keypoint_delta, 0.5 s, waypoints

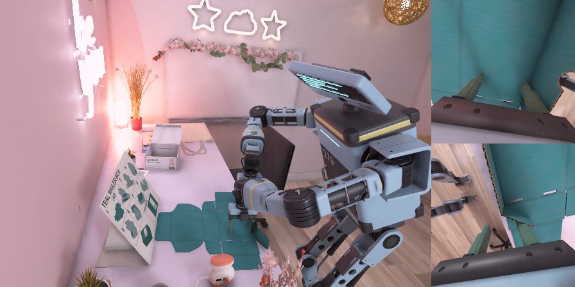R 194 789 1174, -1 100 0, -100 -1 -9, 54. L 149 824 978, 0 100 0, 100 0 9, 80. Base. Camera 839, 2 40 92, 100 -5 0

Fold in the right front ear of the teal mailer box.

R481501438475500499524500503 L500508500505500500496500500 B500500500
